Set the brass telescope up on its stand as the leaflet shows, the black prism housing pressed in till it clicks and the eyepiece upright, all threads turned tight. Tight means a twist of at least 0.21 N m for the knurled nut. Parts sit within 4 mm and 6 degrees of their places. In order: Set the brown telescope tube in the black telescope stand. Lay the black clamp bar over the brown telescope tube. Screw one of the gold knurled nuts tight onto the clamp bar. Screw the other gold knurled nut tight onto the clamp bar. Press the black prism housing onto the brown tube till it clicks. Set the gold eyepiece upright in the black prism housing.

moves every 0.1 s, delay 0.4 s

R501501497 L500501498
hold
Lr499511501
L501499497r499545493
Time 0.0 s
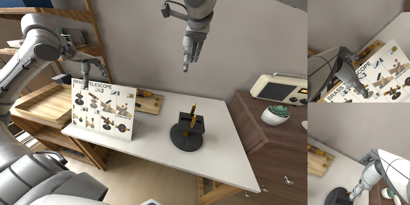C539 R536535359501600500542500591104t509490633i525612635m507613635r489613631e599501283 L431559369499600500458500409104t509510633i525388635m507387635r489387631e366561299 E525539

Li501500500r500563468
Lr501554444
Lr502525449
hold
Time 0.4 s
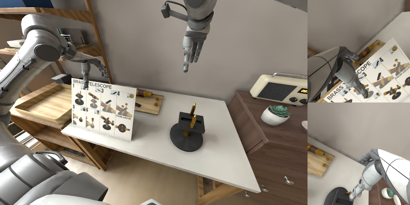C539 R536535359500600500542500591104t509490633i525612635m507613635r489613631e599501283 L431559368499600500458500409104t509510633i525388635m507387635r488403632e366561299 E525539

hold
Lr500500498
Ri499500500m500498500
Ri497500500m499479498r500489501
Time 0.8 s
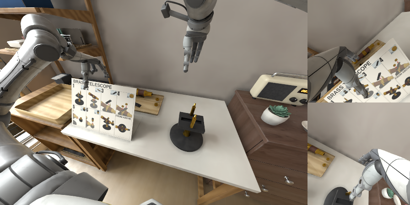C539 R536535359500600500542500591104t509490633i525612635m507613635r489613631e599501283 L431559368499600500458500409104t509510633i526388635m507387635r489456574e366561299 E525539

Ri494500500m498453484r499455493
Ri493500499m500441458r499437468
Rm501458454r500446443
Rm502482466r501475449
Rr501494476
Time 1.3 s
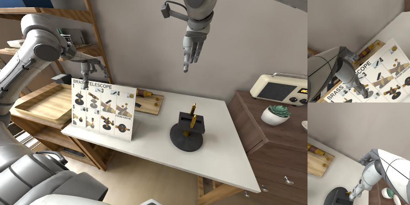C539 R536535359500600500542500591100t509490633i523612635m506600635r489606632e599501283 L431559368499600500458500409104t509510633i526388635m507387635r489456572e366561299 E525539

Rm500499493r501499493
Rm500500495r501500497
R500499498 L501499498
R500494498r500501498e486499510 L501493498e501495501
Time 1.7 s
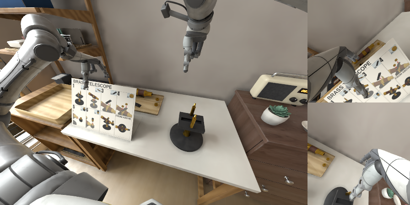C539 R536535359501600500542500591074t509490633i517612634m507547585r489543575e599501283 L431559368499600500458500409104t509510633i526388635m507387635r489456572e366561299 E525539

R501486498e487491510 L501485498e501487501
R501480497e487485510 L501479497e501481501
R501480497e487484510 L501479497e501480501
R501484498e486488510 L501483497e501484501
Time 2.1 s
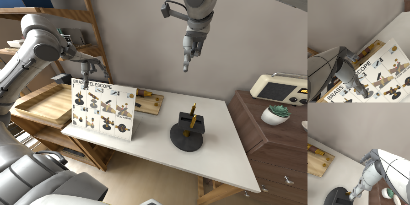C539 R536535359501600500542500591074t509490633i517612634m507547580r490543572e598501283 L431559368499600500458500409104t509510633i526388635m507387635r489456572e366560299 E525539

R500492499 L501491498
R500498498
hold
hold
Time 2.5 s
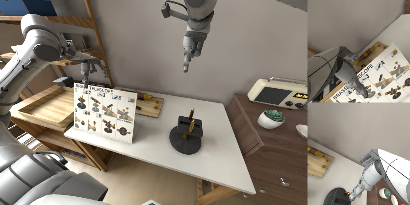C539 R536535359501600500542500591074t509490633i517612634m507547580r489543571e599501283 L431560368499600500458500409104t509510633i526388635m507387635r489456572e366561299 E525539

hold
hold
B505502506
B514506520
B526512536
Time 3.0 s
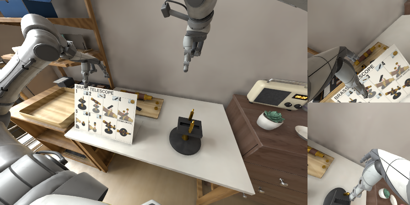C539 R536535358501600500542500591074t509490633i517612634m507547580r489543571e599501283 L431559368499600500458500409104t509510633i526388635m507387635r489456572e366560299 E525539

B536517550
B543521561
B548523568
R500499496 L500498496 B549524569
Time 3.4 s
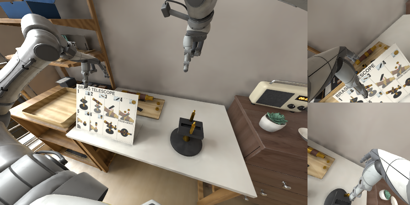C539 R536534359500600501542499591074t509490633i517612634m507547580r489543571e596501289 L431559369499600501458500409104t509510633i526388635m507387635r489456572e364561300 E525539

B546522567
B542520561
B536517550
B527513537
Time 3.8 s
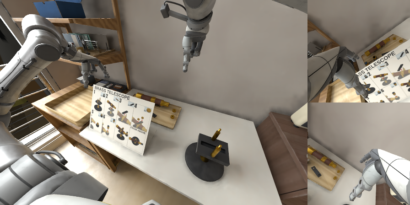C539 R536535360500600500542500591074t509490633i517612634m507547580r489543571e594501292 L431559370499600500458500409104t509510633i526388635m507387635r489456572e363560301 E525539

B514507521
hold
hold
hold
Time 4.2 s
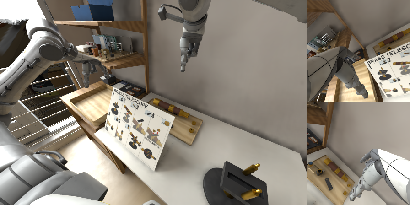C539 R534536363501600499542501591074t509490633i517612634m507547580r489543571e593502290 L430560372500600499458499409104t509510633i526388635m506387635r489456572e364561302 E525539

hold
hold
hold
hold
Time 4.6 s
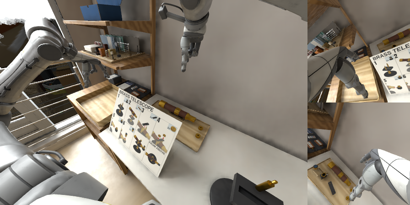C538 R535534362500600500542499591074t509490633i517612634m507547580r489543571e594502290 L430559372499600500458500409104t509510633i526388635m507387635r489456572e364561305 E525539

hold
hold
hold
hold
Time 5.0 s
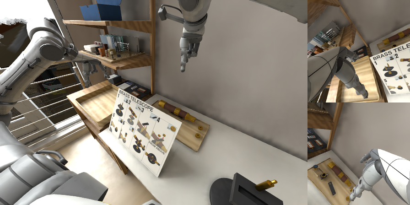C538 R535535363500600500542500591074t509490633i517612634m507547580r489543571e594502289 L430560373500600500458500409104t509510633i526388635m507387635r489456572e365561303 E525539

hold
hold
E497500
E480500
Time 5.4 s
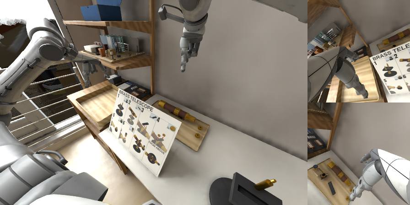C538 R535535363500600500542500591074t509490633i517612634m507547580r489543571e594502290 L430559373500600500458500409104t509510633i526388635m507387635r489456572e365561304 E525539

E450500
E415501
E387501
E374501
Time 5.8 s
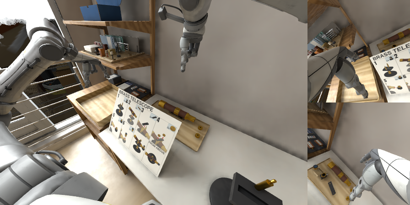C538 R534535363500600500542500591074t509490633i517612634m507547580r489543571e594502290 L430559372500600500458500409104t509510633i526388635m507387635r489456572e364561303 E525539

E379501
E400501
E435500
hold
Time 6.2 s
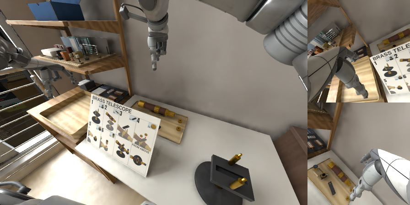C538 R495535367500600500514500599074t509490633i517612634m507547580r489543571e572502314 L391559346500600500486500401104t509510633i526388635m507387635r489456572e349561261 E508539

hold
hold
hold
hold
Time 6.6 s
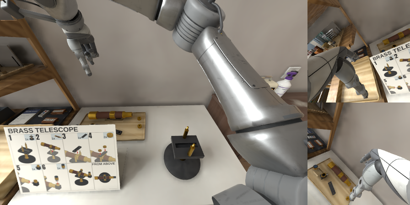C539 R432535349500600500467500595074t509490633i517612634m507547580r489543571e526502338 L350559283500600500533500406104t509510633i526388635m507387635r489456572e351561188 E481539

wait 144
R509493502500502500500t501505501i500492502 L510494499499505500500t501495501i500503501m500503500
R519486506500504500500t501508501i499488502 L520489501499513500500t501492501i500507501m500506500
R534480512500506500500t502510500i500486501 L532485506497525500500t502490500i500510500m500509500
R546478517500508500500t502510500i500488499 L540485512495536499500t502490500i500510500m500510500
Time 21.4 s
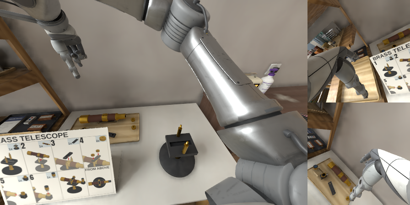C538 R429535347500600500465500594074t509490633i517612634m507547580r489543571e523502338 L349559279500600500535500406104t509510633i526388635m507387635r489456572e353561184 E479539

R553480520500509500500t502510499i500490495 L542489519495543500500t502490500i500509499m500511500
R554483521500509500500t502510496i500496497 L540494524495545500500t501495500i500509500m500511500e497456522
R547488519500508500500i500496495e538489498 L533497522496540500500t501495500i500504500m500505500e499457523
R539491515500506499500t501505496e531489496 L525499518497532501500t501496500i500504500m500505500e496481531
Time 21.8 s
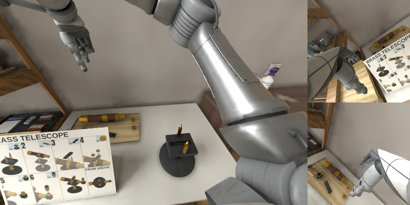C538 R442528352500600500473500596055t510501634i517596635m507547580r489543571e533498340 L361555282499600495502495400085t510499634i526398636m506396635r489456572e351553188 E479539

R535491512500506499500t500505500i500494499 L521501516498529501500t501486500i499507500m500506499r500500498e490512547
R539492514500507499500t501517498i501483498m500500497r500500497 L524504520498533501500t500499500i500501500m500501500r500500499
R549491520499508500500t500500499i499500500m500499500r501500500e539495494 L530506527497541503500t500492500i500504500m500504500
R558491523499509500500m500500501r500500501e544494490 L535508532497546505500t499505500i500498500m500498501e502510577
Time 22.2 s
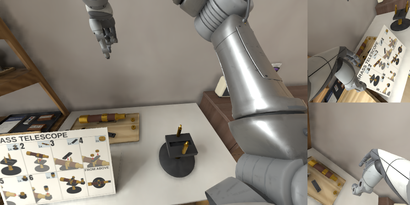C539 R459523359499600501483499599041t512511630i517590631m507547580r489543571e546496339 L373553289493599490451488413071t512493634i526406636m506406635r489456572e350539195 E479539

R562490523500510500500i499510500 L536510534498548506500i500499500e508489568
R561491522500510500500i500504500 L533513534499548506500e512482559
R559492521500509500500t500499499 L530517535500548506500e516479557
R557494522500509499500 L528521537502548506500e519478553
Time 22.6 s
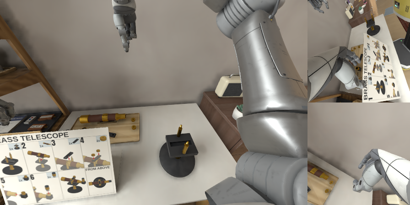C539 R481519368500600500496500600033t513516629i516585630m507547580r490543571e567493336 L385556301483598493410481460058t513485634i525410636m506410635r489456571e348546228 E479539

R558495523500510499500 L526526539503548505500e522481551
R558496522500510500500 L523530540503546505500e524485548
R559498522500510500500 L521533540504543504500e524491543
R558501522501510499500 L517537540505539503500e524497540
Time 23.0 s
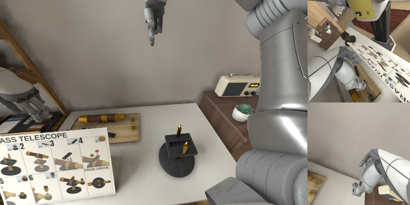C539 R503516376499600500508500600039t513513628i516589629m507547580r489544572e580494333 L396562315474596505406474520065t512490634i525408636m506408636r489456571e352540246 E479539

R555505520501509499500 L512541540505536503500e522510536
R545508517500508499500 L507543539505531502500e520522533
R530509512500506500500 L504546538504525501500e518529528
R516507506 L500548537503520500500e518532525
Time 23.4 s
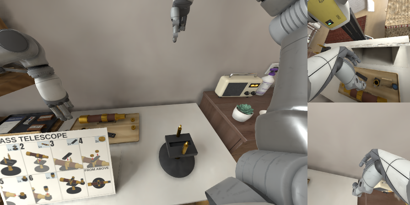C539 R531516387499600500524500597039t513513628i516589629m507547580r489544572e597498327 L406578336480594527445466576065t512490634i525408636m506408636r489456571e364533270 E479539

R505503500501501499500 L497550534503516500500e518531522
L494550531503511500500
R499498498 L492548528503507500500
L493538521
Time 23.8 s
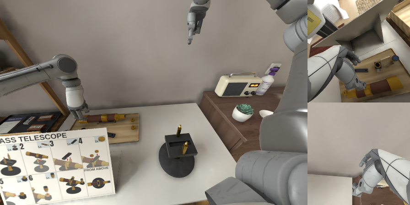C539 R546520393499600500533500595039t513513628i516589629m507547580r489544572e605502324 L409598353491593537479462590065t512490634i525408636m506408636r489456571e372543283 E479539

L495526512502501501500
L497513505
L498505500
hold
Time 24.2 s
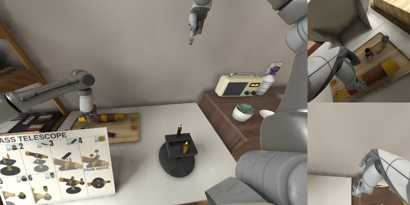C539 R546519393500600500533500594039t513513628i516589629m507547580r489544572e605502324 L408614365496592539490461591065t512490634i525408636m506408636r489456571e378551289 E479539

L499500499
hold
hold
L499499498
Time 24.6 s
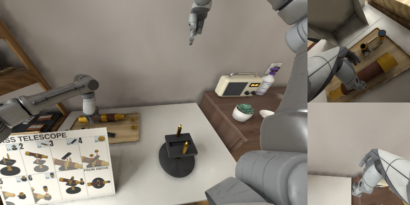C539 R546519393500600500533500594039t513513628i516589629m507547580r489544572e605502324 L407620368496591540491459591065t512490634i525408636m506408636r489456571e381555291 E479539

R498498497 L499498497
R498497496
hold
hold
hold
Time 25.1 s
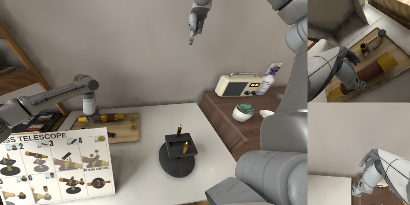C539 R546519393500600500533500594039t513513628i516589629m507547580r489544572e605502324 L407620368495591541491459591065t512490634i525408636m506408636r489456571e380556290 E479539

L498506501500500499500t500497500i500503500m500503500
L497514504t501488499i500505500m500506499
L497521507t500499500i500501500m500501500
L498523508500499500500t500499500i500502500m500502500
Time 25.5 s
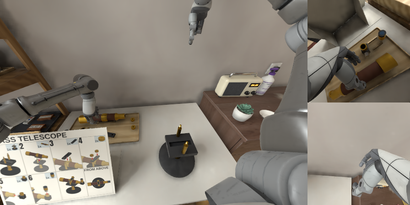C539 R546519393500600500533500594039t513513628i516589629m507547580r489544572e605502324 L407620368495591541491459591065t512490634i525408636m506408636r489456571e380556290 E479539

L499519506t500499500i500505500m500504500
L499511504i500505500
L499504501t501496500i500505500m500505500
Lt501496500i500505500m500505500
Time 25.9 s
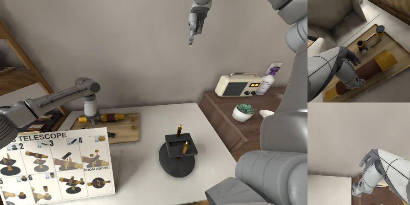C539 R546519393500600500533500594039t513513628i516589629m507547580r489544572e605502324 L406626370496591540490459591057t513484634i525411636m506411635r489456571e382559292 E479539

Li500505500m500505500
Lt500501500i500506500m500505500
Lt501483497i499508498m500508498r500500499
Lt503464490i498517496m500516495r500500497
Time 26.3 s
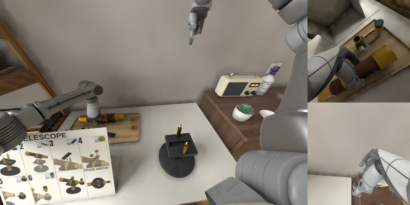C539 R546519393500600500533500594039t513513628i516589629m507547580r489544572e605502324 L406631372496591540490459591049t513482634i525417636m506417635r489456571e385562293 E479539

Lt506449480i498523493m499522491
Lt506451481i498524493r500500497
Lt506450480i498526492m499525490r500500497
Lt506451480r500500497
Lt506451479r500499497
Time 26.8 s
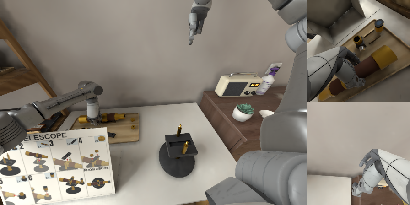C539 R546519393500600500533500594039t513513628i516589629m507547580r489544572e605502324 L406631372496591540490459591043t514480634i525420635m507420635r489456568e385562293 E479539

Lt506451479r500499497
L500495499t506451479r500499497
L501488498t506451480r500499497
L507476495t506451480e499486501
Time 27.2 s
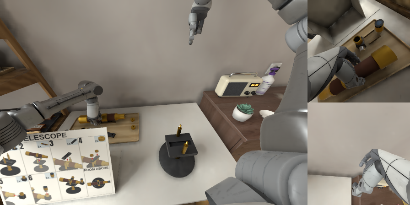C539 R546519393500600500533500594039t513513628i516589629m507547580r489544572e605502324 L406631372496591540490459591042t514479634i526421635m506420635r489456565e385562293 E479539

L514466490t506451480r500499498e497480501
L525460484t506451480r500499499
L534461480t506451480
L538464479t506451480
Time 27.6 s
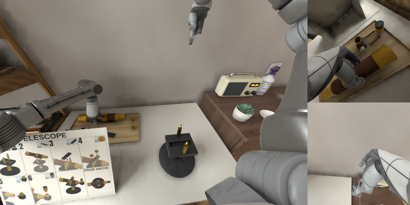C539 R546519393500600500533500594039t513513628i516589629m507547580r489544572e605502323 L407627371496591540490460591042t514479634i526420635m507420636r489455561e385560293 E479539

L541467478t506451480
L542469476t506451480
L543469476t506451480
L543470476t506451480
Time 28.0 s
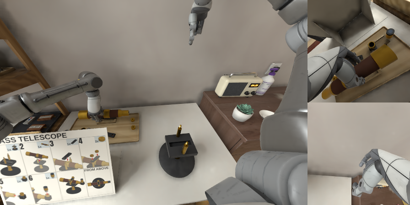C539 R546519393500600500533500594039t513513628i516589629m507547580r489544572e605502324 L418614365495591541490459591042t514479634i527421635m507420636r489454560e382553292 E479539

L544471475t506451480e513483509
L545472475t506451480e515483510
L545472475t506451479e517485511
L544473475t506451479e518485511
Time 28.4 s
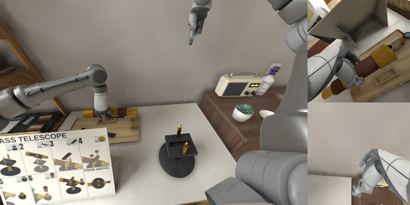C539 R546519393500600500533500594039t513513628i516589629m507547580r489544572e605502324 L438600355495591541490459591042t514479634i527421635m507420636r489454560e385546294 E479539

L545475474t506451480e522484512
L545475475t506451480
L546476475t506451479
L547477475t506451479
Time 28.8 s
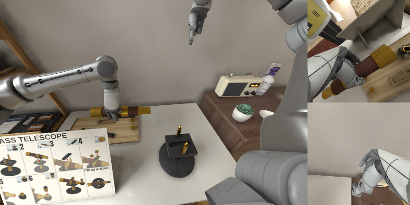C539 R546520393500600500533500594039t513513628i516589629m507547580r489544572e605502324 L457590344495591541490459591042t514479634i527420635m507420636r489454560e391539298 E479539

R499499498 L547478474t506451479
L547479473t506451479
L547481473t506451479i496527492e535484510
L548484473t506451479e537485509
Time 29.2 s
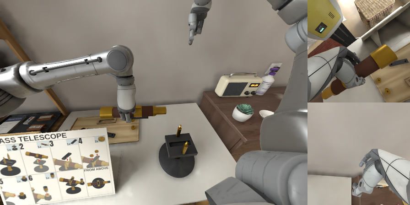C539 R546519393500600500533500594039t513513628i516589629m507547580r489544572e604502324 L476580334495591541490459591042t514479634i527421635m507420636r489454560e402531303 E479539

L548487473t506451479e539487508
L548493473t506451479e540492507
L546501474t506451479e539496506
L538514478t506451479e533505506
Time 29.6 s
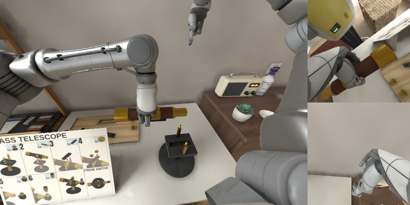C539 R545520393500600500533500594039t513513628i516589629m507547580r489544572e604502324 L496573323495591541490459591042t514479634i525420635m506420636r489454560e417524307 E479539

L528525484t506451479e525512506
L515531490t506451479
L506531495t506451479
L501524497t506451479
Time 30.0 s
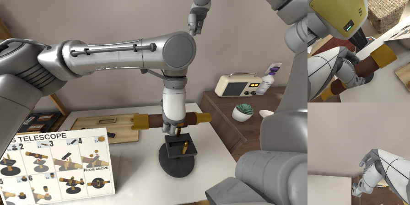C539 R545519393500600500533500594039t513513628i516589629m507547580r489544572e604502324 L515574313495591541490459591042t514479634i525420635m506420636r489454560e434522310 E479539

L500515498t506451479
L499506498t506451479
Lt506451479
Lt506451479
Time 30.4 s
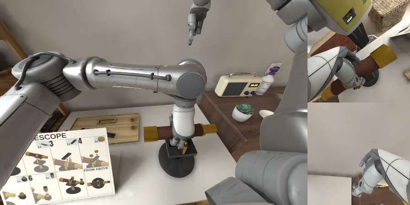C539 R545519393500600500533500594039t513513628i516589629m507547580r489544572e604502324 L520587311495591540490459591042t514479634i525420635m506420636r489454560e438529312 E479539

Lt506451479
L500498499t505451479
L500501499499501498500t505451479
L499505498498501498500t505451479
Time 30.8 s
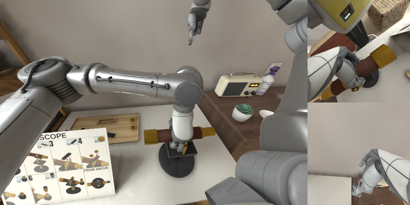C539 R545519393500600500533500594039t513513628i516589629m507547580r489544572e604502324 L520589311496591540490459591042t514479634i525420635m506420636r489454560e437530312 E479539

L498509499497501497500t505451479
L499511499497501497500t505451479
L499510499497501497500t505451479
L499507498498500497500t505451479
L499503498499500498500t505451479
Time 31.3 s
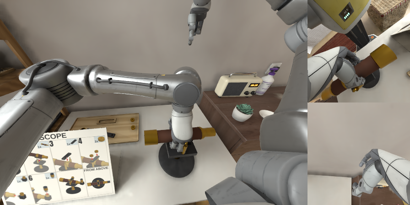C539 R545519393500600500533500594039t513513628i516589629m507547580r489544572e604502324 L520591311498592538490462592042t514479634i525420635m506420636r489454560e436534312 E479539

L499500498t505451479
L499501498t505451479
L500503498t505451479
L500505498t505451480
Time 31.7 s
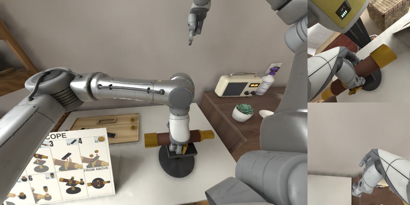C539 R545519393500600500533500594039t513513628i516589629m507547580r489544572e604502324 L520596311501594535490466593042t514479634i525420635m506420636r489454560e435538313 E479539

L499506499t505451479
L499507499t505451480i498526493
L499508499t505450480
L499508499t505449479i498524493m500523491
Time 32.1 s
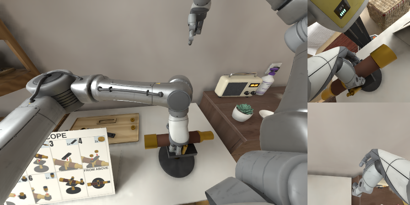C539 R545519393500600500533500594039t513513628i516589629m507547580r489544572e604502324 L520598311502594534490466593042t514479634i525420635m506420636r489454560e434539313 E479539

Lt505448479i498522493m500521492
L500505498t505448479i498521494m500520494
Lt505448479
Lt505448479i497520494
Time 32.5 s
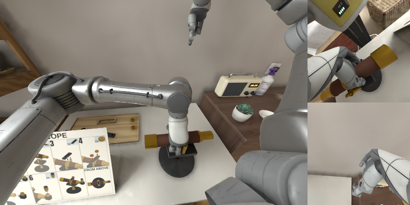C539 R545519393500600500533500594039t513513628i516589629m507547580r489544572e604502324 L520599311502594535489466593042t513482634i526423635m506423633r489454560e434541313 E479539

L500502496t505448479
L500500496t506448479
L500497496t506448479
L500494496t506448479e503495500
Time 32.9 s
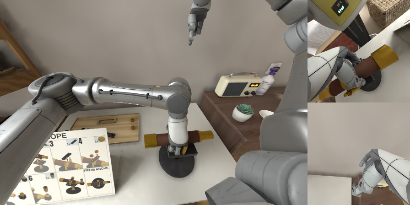C539 R545520393500600500533500594039t513513628i516589629m507547580r489544572e604502324 L520600312502594535489466593042t513482634i526425635m508424634r489454560e434541313 E479539

L499491497t506448479m498521492e503494500
L499489498t506449479i497523493m498522491e502495500
L499491499t505449479m498523490e502497500
L499493499t505450479m499524490e502497500
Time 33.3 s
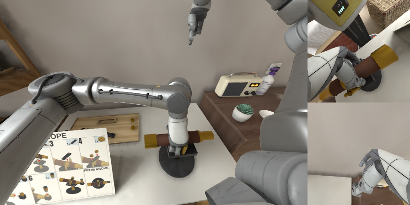C539 R545519393500600500533500594039t513513628i516589629m507547580r489544572e604502324 L520599311502594535489466593042t513481634i526423635m508422635r489454560e434540313 E479539

Lt505450479i498524493e501499500
Lt505450479
Lt505450479
Lt505450479
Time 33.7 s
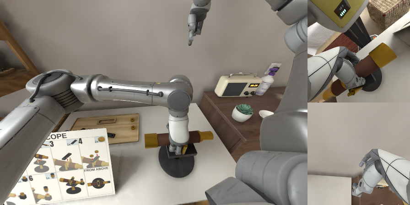C539 R545520393500600500533500594039t513513628i516589629m507547580r489544572e604502324 L520597311502594534490466593042t514480634i525422635m507421635r489454560e434539313 E479539

Lt505450479
L499499498503500499500t505450479
L499501497505500498500t506450479
L499501497506500497500t506450479
